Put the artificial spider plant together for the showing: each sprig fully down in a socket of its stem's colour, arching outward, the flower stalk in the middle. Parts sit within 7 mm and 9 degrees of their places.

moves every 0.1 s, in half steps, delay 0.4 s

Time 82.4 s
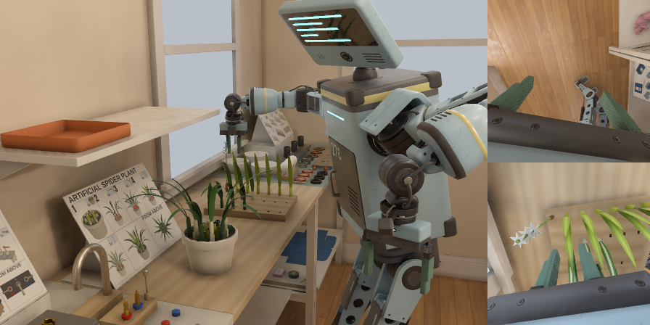C514 R487619765501600504598500483031e562559752 L573616476500600499428501569110e637520484

R500510500
hold
hold
R500500500502500501492
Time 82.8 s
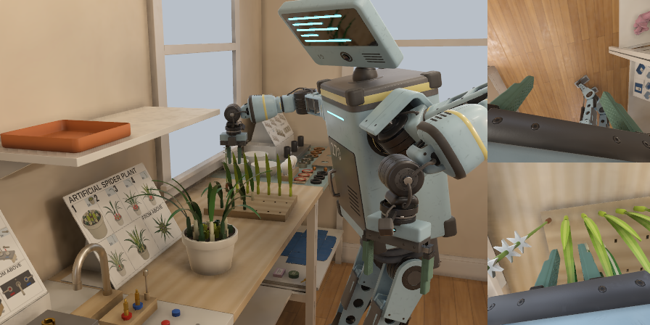C514 R487629765501600504598499483031e561560752 L573616476500600499428500569110e637520484

hold
R500500500500500500492
hold
R498500499500500500493
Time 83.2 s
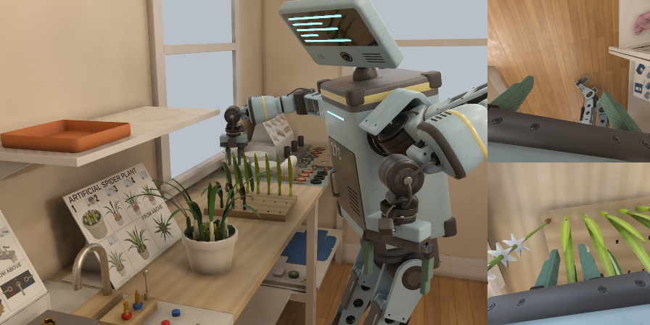C514 R487630765501600504598499483031e561561752 L573616476500600499428501569110e637520484

hold
R500498500500500500493
R500492500
R500484500
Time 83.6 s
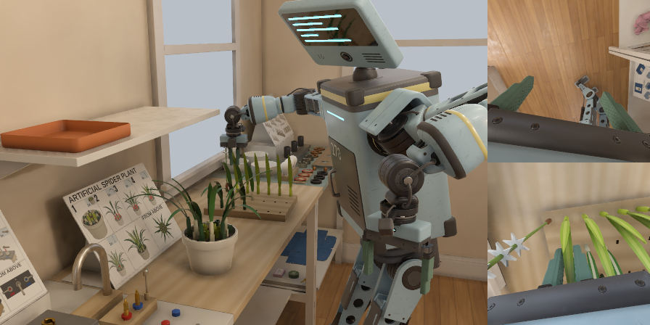C514 R487630765501600505598500483017e561561752 L573616476500600499428501569110e637520484

R500474500
R502468501
R502470501
R500476500
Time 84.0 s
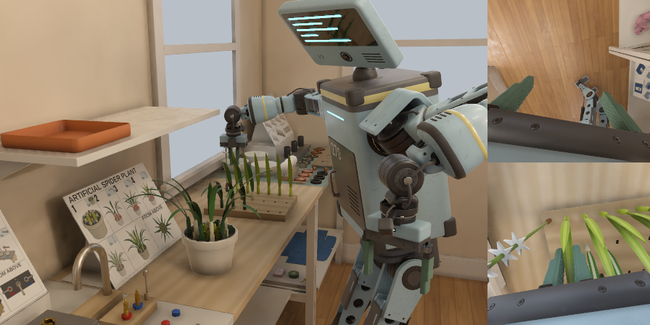C514 R487629765501600505598500483015e561561752 L573616476500600499428501569110e637520484

R500488500
hold
R500500500
hold
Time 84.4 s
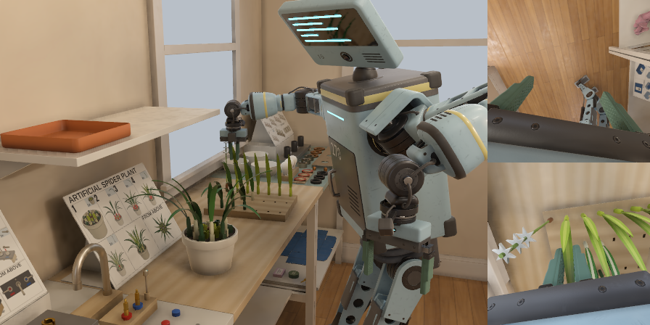C514 R487623765501600505598500483015e562560752 L573616476500600499428501569110e637520484

R501498498
R499490496500498500500
R496476492
R495456483500496500500
R494438470500494500500
R496418454498490499500
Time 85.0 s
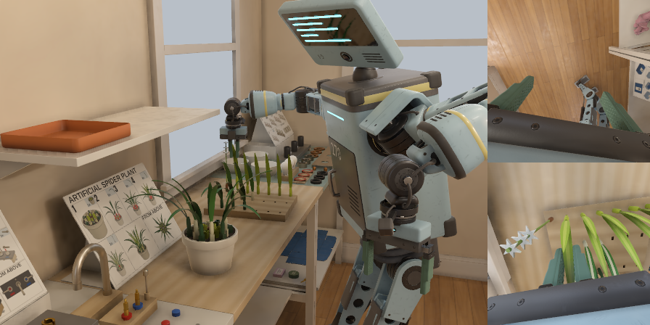C514 R487621765501600505598500483015e562559752 L573616476500600499428501569110e637520484

R495404438498488499500
R497400427500490500500
R500404417500490500500
R506410408498492499500
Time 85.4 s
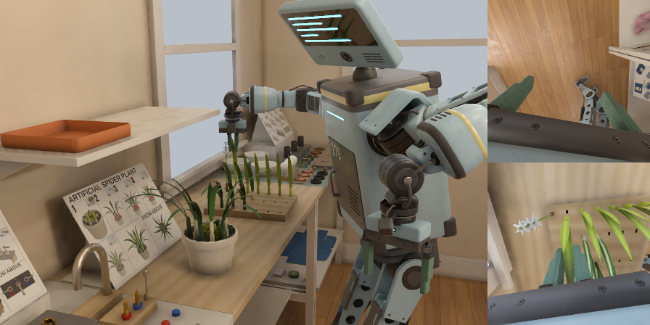C514 R486612761501600505599500485015e563558752 L573616476500600499428501569110e637520484

R507420405499494497500e469476491
R507434405499494497500e466478488
R508446403498494499500
R506460396
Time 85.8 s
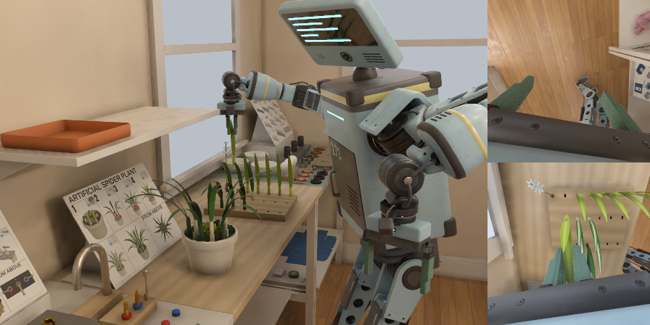C514 R485590746499600505600501494015e560556751 L573616476500600499428501569110e637520484

R501468386498498499500e451474476
R496480377498496499500e443470469
R493490372e439472463
R489502373e440466459
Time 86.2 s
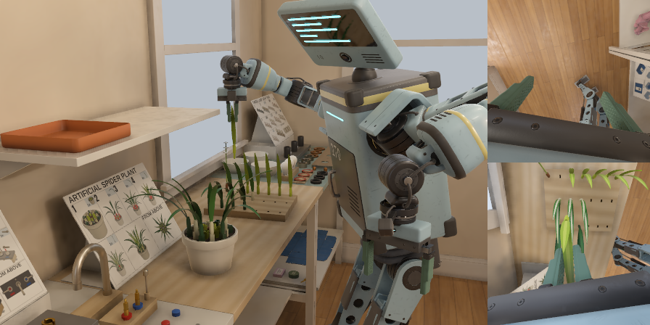C514 R487576725500600505600500498015e553552749 L573616476500600499428501569110e637520484

R485506371e441452451
R482512374e436462443
R480516374e435464434
R477522375e437464426
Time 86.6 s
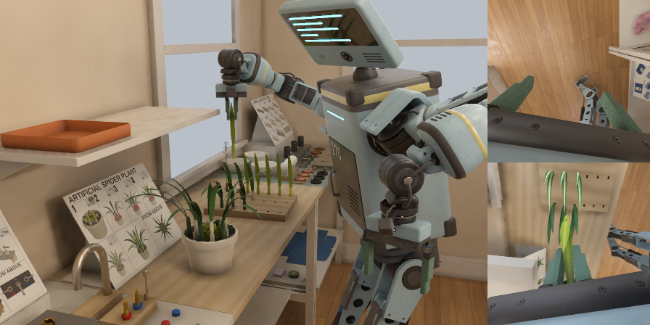C514 R487571698500600504600500500015e541546742 L573616476500600499428501569110e637521484

R475522376e436474417
R473526375497502501500e438484412
R472532377497504501500
R472532379497506501500
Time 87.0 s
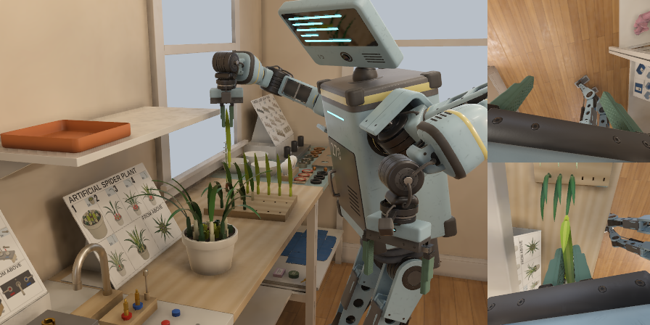C514 R484573670500600504600500500015e527537730 L573616476500600499428501569110e637520484

R472532377499508502500
R472534377499508502500
R472536379499510502500
R473536382499514502500
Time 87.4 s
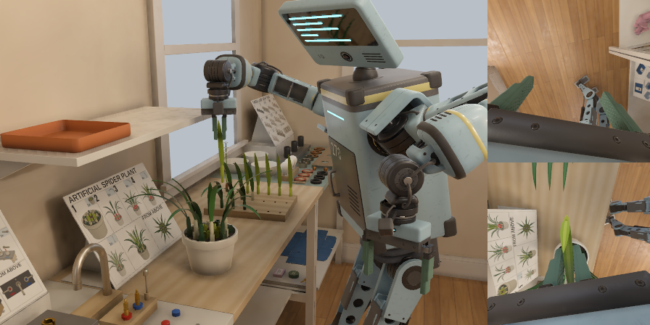C514 R479578646500600503600500499015e513533710 L573616476500600499428501569110e637520484

R475536387499514502500
R479536401497512501500
R482534421497512501500
R485524448499508502500
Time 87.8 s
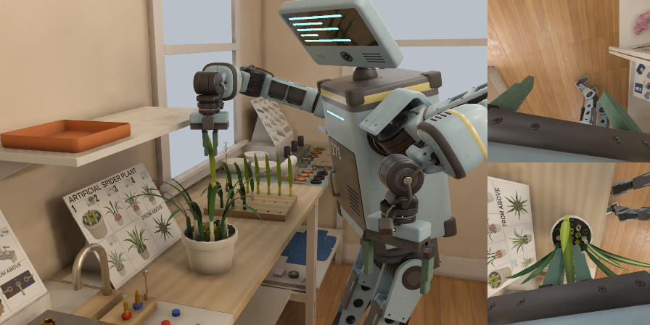C514 R473586616500600503600500492015e504535685 L573616476500600499428501569110e637520484

R491516471499506502500
R496508488
hold
hold
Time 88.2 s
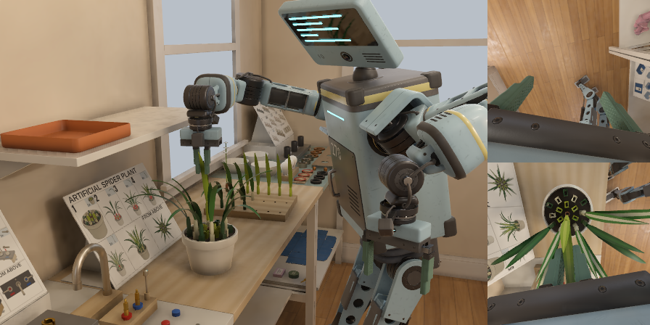C514 R469594594500600503598500482015e502539663 L573616476500600499428501569110e637520484

hold
R499508502
R499516502
R499526502
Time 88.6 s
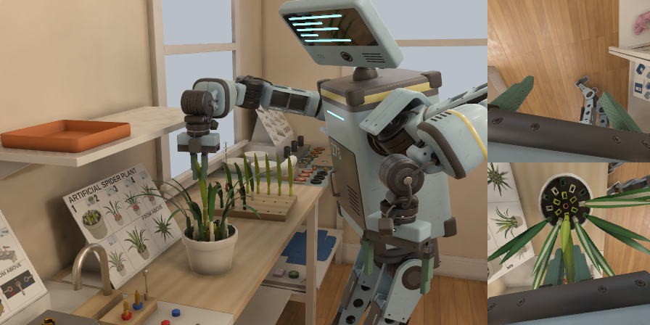C514 R468596590499600502598501480015e502541658 L573616476500600499428501569110e637520484

R499532502
R499534502
R500530500
R500518500
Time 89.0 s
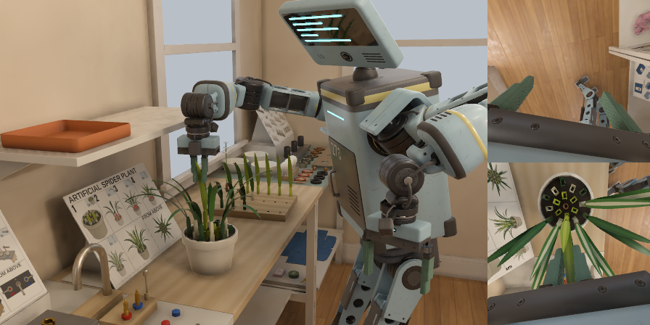C514 R468598590500600502598501480015e502542658 L573616476500600499428501569110e637520484

hold
hold
R500504500500500500511
hold
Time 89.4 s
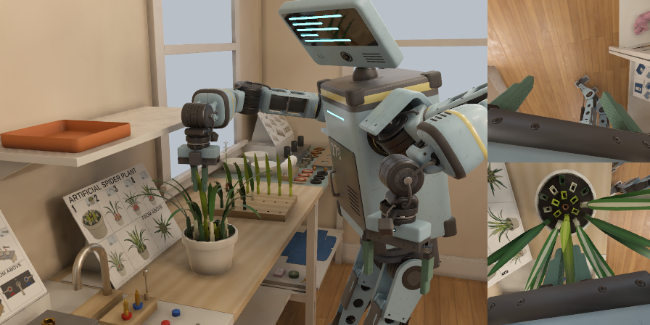C514 R468605590500600502598501480015e501545659 L573616476500600499428500569110e637520484

hold
hold
R501492503
R501478504
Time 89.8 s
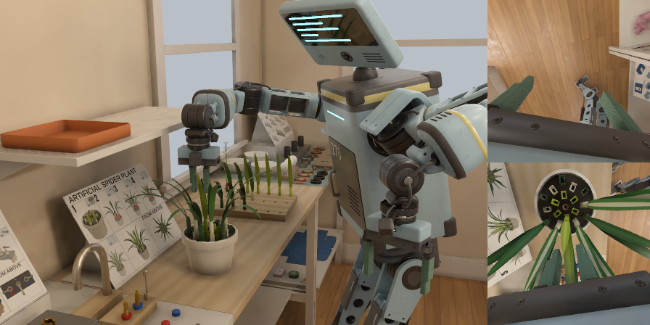C514 R468605590500600502598501480026e501545659 L573616476500600499428501569110e637520484

R502458507
R505440510
R508442524500498500500
R511460546500494500500
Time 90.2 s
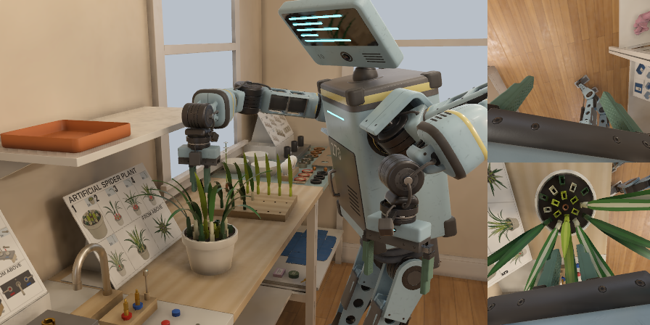C514 R468604591500600502598501480026e501545659 L573616476500600499428500569110e637520484

R518484574501492498500
R526502599501492498500
R530514615500492500500
R532518618
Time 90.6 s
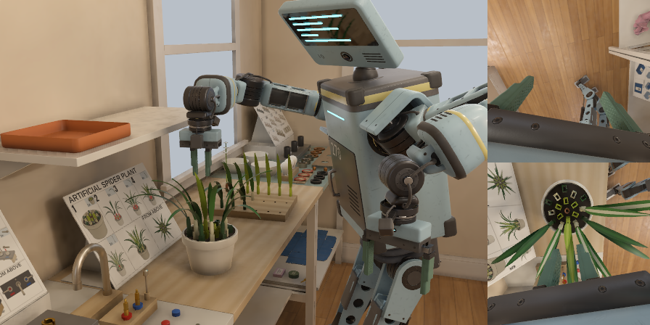C514 R469593595499600502598501481026e502539663 L573616476500600499428500569110e637520484

R533520620
R534520619e539508614
R534520619501502498500e549508611
R535520621499504497500e560516611
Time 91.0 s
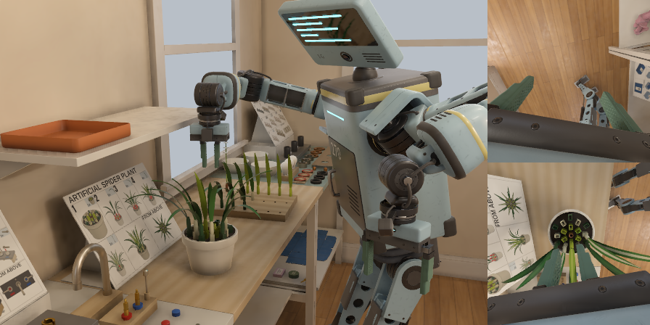C514 R474593617499600502599502487026e503538685 L573616476500600500428500569110e637520484

R535522621498506499500
R533522620498508499500
R531522620499508497505
R528520621500506500500
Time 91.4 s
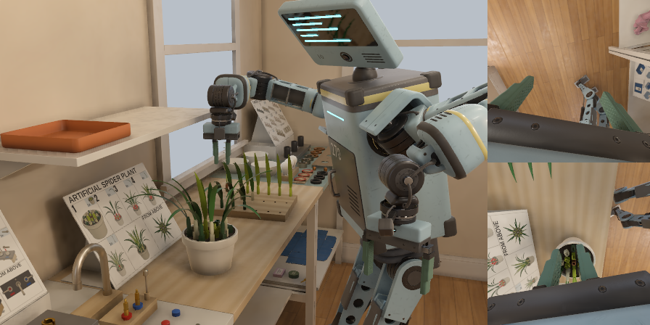C514 R482598643499600501599501486026e511540711 L573616476500600500428500569110e637520484

R527518620500508500500
R524518621498508499500
R518516621498508499500
R515516623500510500500
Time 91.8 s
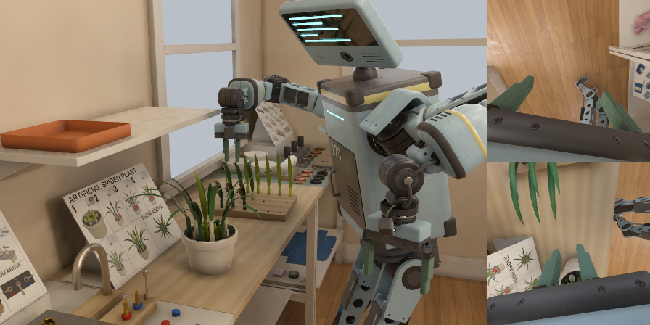C514 R489602670499600500598501481031e528546733 L573616476500600500428500569110e637520484

R511514623500510500500
R506512624500508500500
R500512623500508500500
R496512622500508500500
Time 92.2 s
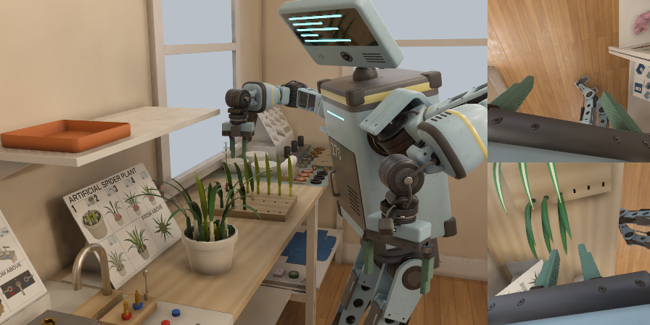C514 R493606697499600498597501474031e550553748 L573616476500600499428500569110e637520484

R494512611500508500500
R494510593500508500500
R494508568502506501500
R495506543
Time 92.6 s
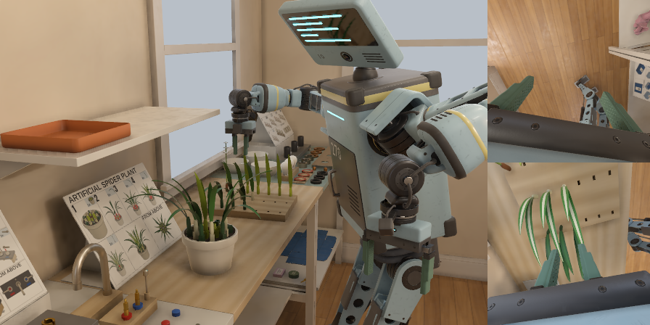C514 R494609725499600498595500468031e566558753 L573616476500600499428500569110e637520484

R496504522
hold
hold
R500500500
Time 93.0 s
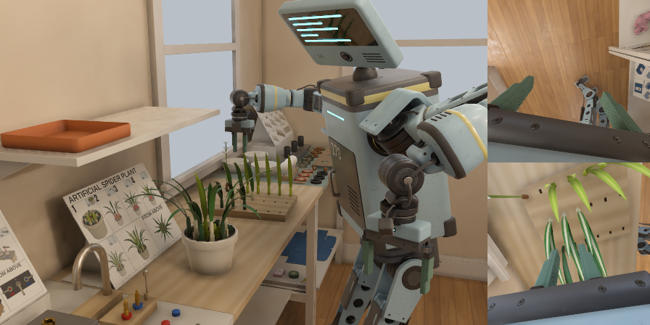C514 R493611744499600498593500463031e570559754 L573616476500600499428500569110e637520484

hold
R500508500
R498522499499502502500
R498538499
R500554500
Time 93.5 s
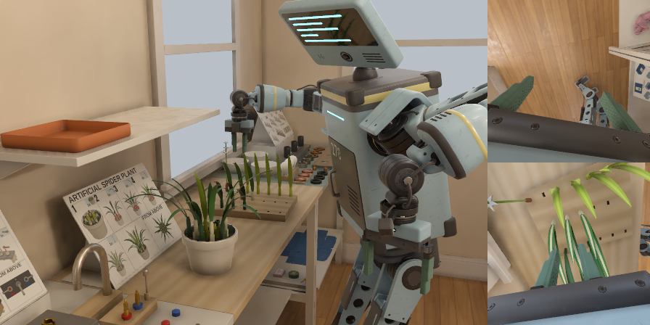C514 R493611745499600498593500463031e570559754 L573616476500600499428501569110e637520484

R500562500
R498560499
R498552499
R498538499
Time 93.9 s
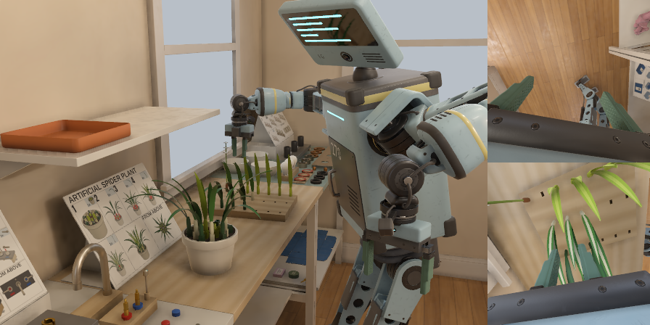C514 R493617745498600498593501463031e571559754 L573616476500600499428501569110e637520484

R500524500
R500514500
hold
hold
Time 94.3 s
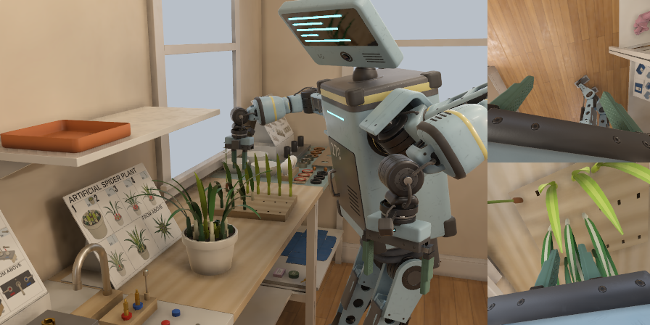C514 R492630745498600498593501463031e569560753 L573616476500600499428501569110e637520484

R501500498500500500492
hold
R500500500
hold
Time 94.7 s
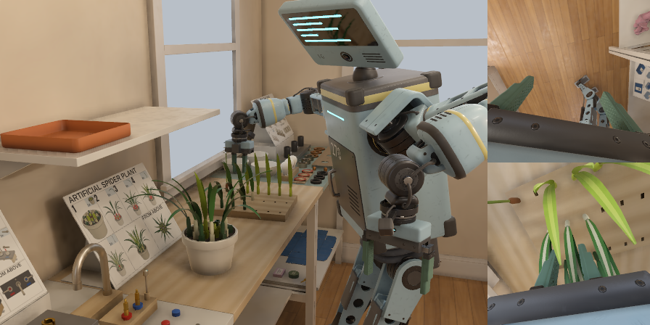C514 R492632745498600498593501463031e568560753 L573616476500600499428501569110e637520484

hold
R500500500500500500492
hold
R500500500500500500492
